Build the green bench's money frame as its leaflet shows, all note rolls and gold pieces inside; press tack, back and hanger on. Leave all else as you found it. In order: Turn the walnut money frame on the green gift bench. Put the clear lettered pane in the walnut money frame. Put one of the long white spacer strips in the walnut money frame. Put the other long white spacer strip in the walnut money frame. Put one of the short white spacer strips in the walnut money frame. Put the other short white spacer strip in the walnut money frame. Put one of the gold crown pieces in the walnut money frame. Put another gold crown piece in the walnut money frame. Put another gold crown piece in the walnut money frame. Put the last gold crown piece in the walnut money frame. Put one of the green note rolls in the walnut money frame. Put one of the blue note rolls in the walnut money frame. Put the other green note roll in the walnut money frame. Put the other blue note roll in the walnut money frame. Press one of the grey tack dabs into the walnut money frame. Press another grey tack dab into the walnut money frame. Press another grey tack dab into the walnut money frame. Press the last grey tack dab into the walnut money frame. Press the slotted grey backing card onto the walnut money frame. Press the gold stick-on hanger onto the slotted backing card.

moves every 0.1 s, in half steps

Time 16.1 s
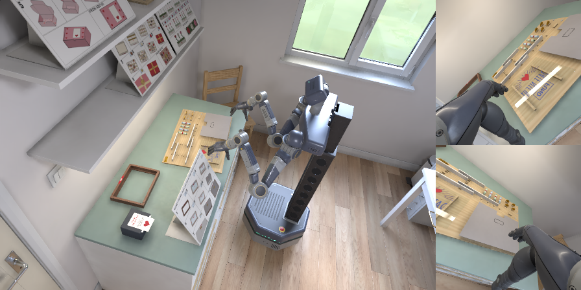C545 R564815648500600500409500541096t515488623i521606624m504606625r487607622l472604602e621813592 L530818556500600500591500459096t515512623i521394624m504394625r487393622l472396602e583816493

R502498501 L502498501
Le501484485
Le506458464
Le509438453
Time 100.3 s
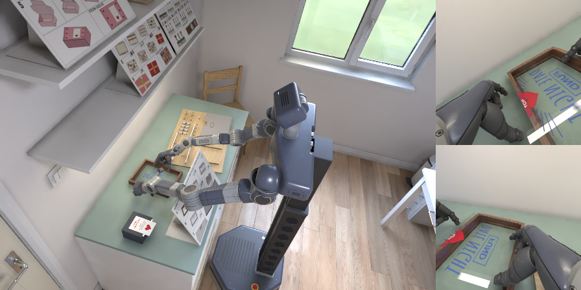C545 R442844545479584449407498536058t515499625i515599626m506544572r490541564l479540558e553783560 L424844499507598519593500464058t515503624i515404625m506456574r490460566l478461559e495755433

R501498492 L506496506
R499498492 L506496506
R499498492 L506496506
R502496494 L508498505e499494510
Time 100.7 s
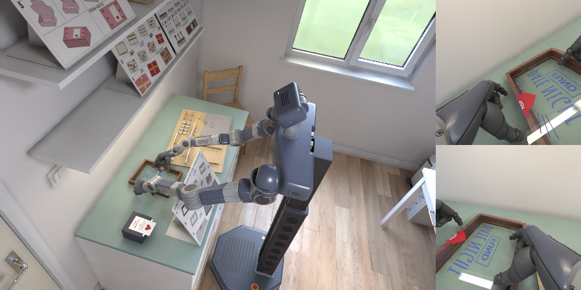C545 R441844544479584449407498536058t515499625i515599626m506544572r490541564l479540558e553783559 L425844500507598519593500464058t515503624i515404625m506456574r490460566l478461559e495755434

R502494494 L506494504
R502492496 L506490502
R502486496 L506488500
R504484498 L504484500i501500500
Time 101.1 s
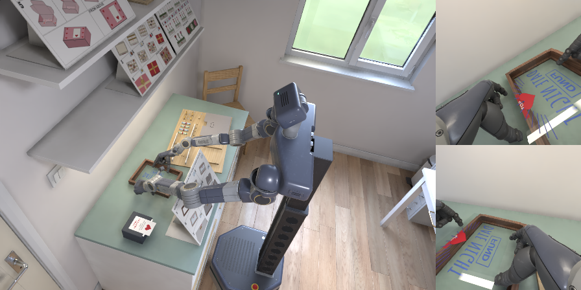C545 R441843544479584450407498536058t514499625i514599626m506544572r490541564l479540558e553783559 L425843501507598519593500464058t514503624i514404625m506456574r490460566l478461559e494753434

R504484498e497492508 L504482502
R504484496 L506484500t502500500
R502486498 L506488500i501500500
hold
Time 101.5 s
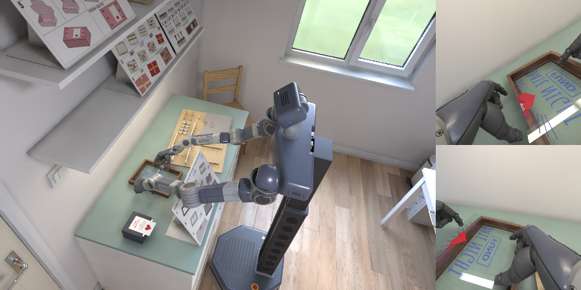C545 R441840544479584450407498536058t514499625i514599626m506544572r490541564l479540558e554782561 L425840501507598519593501464057t514503624i514404625m506456574r490460566l478461559e494750433

hold
Li502500501
Lt503500500
hold
Li501500500
hold
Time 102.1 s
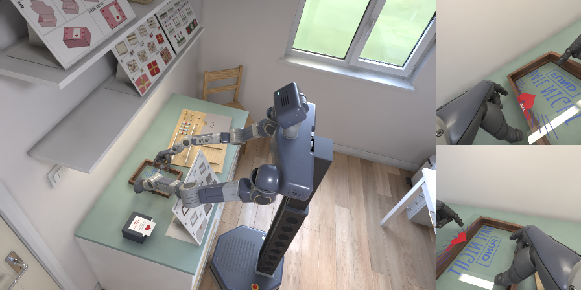C545 R441840544479584450407498536058t514499625i514599626m506544572r490541564l479540558e554782561 L425840501507598519593500464058t515503624i515403626m506456574r490460566l478461559e494750433

hold
R504498496496498494500 L506494500496498496500
R504496496491498491500 L508490499493498491500t502501500
R506494496491498487500 L508486499491498487500
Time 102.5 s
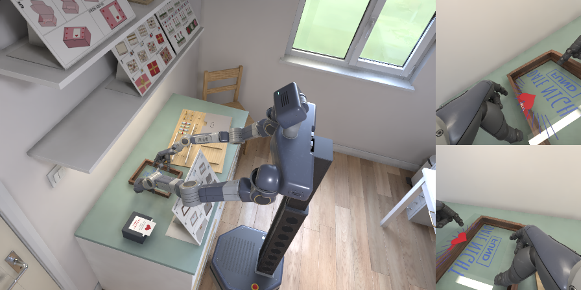C545 R442840544484583446406504535058t514499625i514599626m506544572r490541564l479540558e552781561 L425839500511598516594495465058t515503624i515403626m506456574r490460566l478461559e493749434

R506494496491498485500 L510486499489498485500
R506500496491498491500 L508490501491500491500t502500500
R504506496492500499500 L506494502494500498500
R504508496494500502500 L506498502494500502500
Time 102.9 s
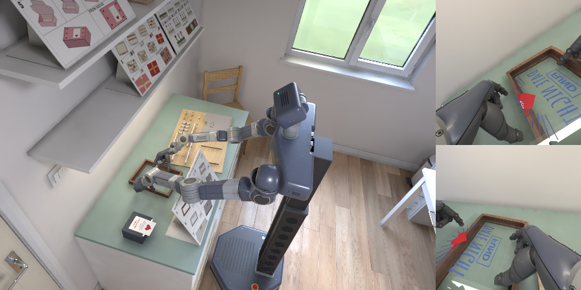C545 R442841543488580441407511534058t513499625i514599626m506544572r490541564l479540558e550779561 L426838500516598510593488466058t515503624i515403626m506456574r490460566l478461559e494748437

R504508498494500502500 Li500501499
R500506498 L502498504496500502500
R496504498498500502500 L498496504496500502500
R496504498502500504500 L500500502498500504500t502499500i501501500
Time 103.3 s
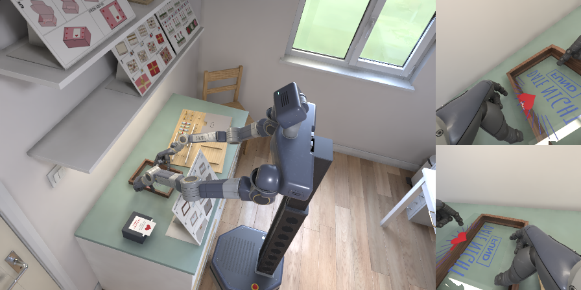C545 R441842543487578439406510534058t513499625i514599626m506544572r490541564l479540558e548779559 L425838501514599507594489467058t515503624i515405625m506456574r490460566l478461559e494748440

R502508498509500507500 L504504502501502508500
R506508496513500507500 L508506499501502512500i501502500
R504506496513500507500 L508506499503500512500i501502501
R504508496513500507500 L506506500503500512500
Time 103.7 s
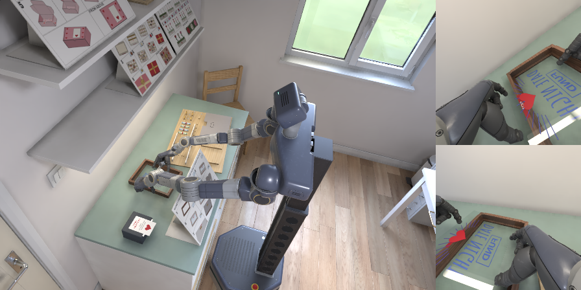C545 R441845544483582446406503534058t513499625i514599626m506544572r490541564l479540558e550781559 L425840501507599508594496466057t515503624i515406625m506456574r490460566l478461559e493747438

R504508494513502507500 L506508500501502510500t502499501i501501501
R504506496512502503500 L506504502500502506500i501499500
R504506496512500497500 L506502502498500504500i501498500e504510502
R504508494512500495500 L506504502
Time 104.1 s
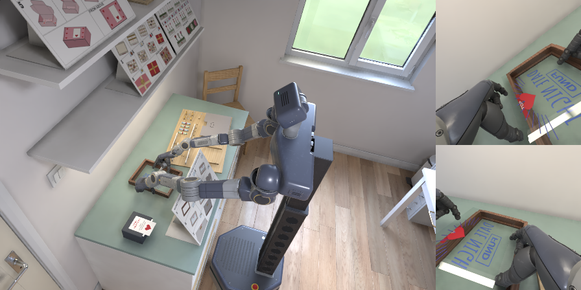C545 R441847544482587454406499535058t513499625i514599626m506544572r490541564l479540558e551782559 L426841501502600507594500465057t515502625i515404625m506456574r490460566l478461559e493747438

R503508492514500495500 L506504502496500502500i501498500
R503506492514500495500 L506502502t502500500
R504508494512500495500 L506500502498500502500t502502500i501498500
R506508498 L504500500
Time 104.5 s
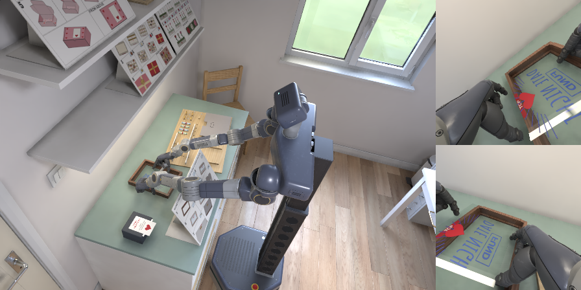C545 R441848543484591462406498535058t513499625i514599626m506544572r490541564l479540558e550781558 L426842501501600505594501465058t515503625i515402625m506456574r490460566l478461559e494748439

R506508502t502497500 L502498498t502504500i500497500
R508508503 L502498494
R508506505 L499496492t502503499
R508490505 L500494494504500498500
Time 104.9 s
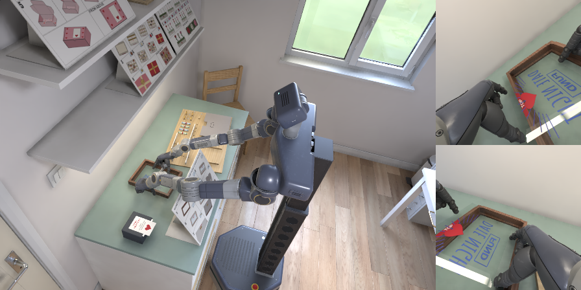C545 R442847544484591462406498535061t514496625i515599626m506544572r490541564l479540558e550781559 L425842500501600506594501465063t517506624i515399625m506456574r490460566l478461559e494748438

R508474503e505494518 L502494496508500495500t499500500i500501501
R504460502 L504494496510500497500
R504458500 L504492496510500497500t498499500
R504472498t500499500m500500502r500500502l500499502
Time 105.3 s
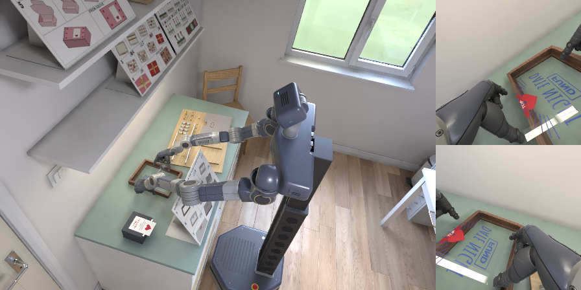C545 R442840545484591462406499535061t514496625i515599626m506544572r490541564l479540558e552780562 L425841500504599512594500465061t515506624i515402626m506456574r490460566l478461559e493749434

Rt501500500i500501500l500499501 L504496498502500500500
Rm500500501r500500501
Rm500500499r500500499l500500499
hold
hold
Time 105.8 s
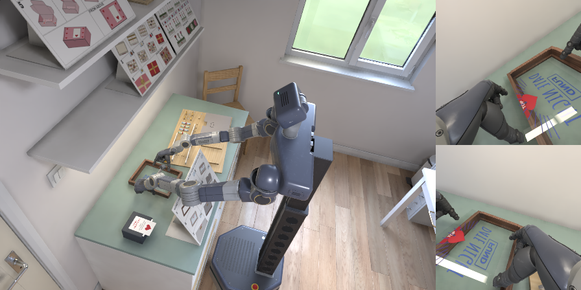C545 R442840545485591462406499535061t515496625i515599626m506544573r490540565l479539559e552780563 L425841500504599513594500465061t515506624i515402626m506456574r490460566l478461559e493749434

hold
R507496509t500504501i500497501m500500499 L502490494502498502500
R512494521t500509502i500493502m500500497r500500497l500501498 L501484492502498504500
R512498529t500513501i500489502m500500497l501500497 L501494492
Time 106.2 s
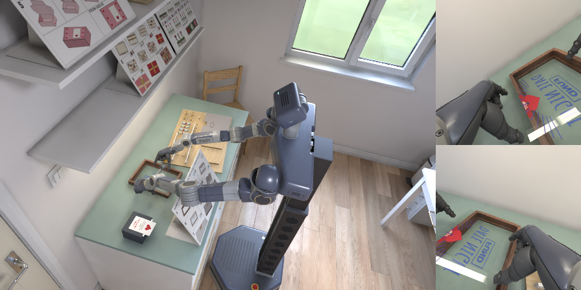C545 R443839548485591462406499535053t515501626i515594627m506544571r490540563l479539557e553781563 L425839499503599514594502466061t515506624i515402626m506456574r490460566l478461559e493747432

R513504531t500511501i500490502m500500497r500500497l501501497 L504510496
R508510519t500508500i500493501m500500497r500500497l501501498 L506512498
R504514506t500487498i500511497m500500505r500500502l500500502 L504502500
R504514500t498484497 L507498507
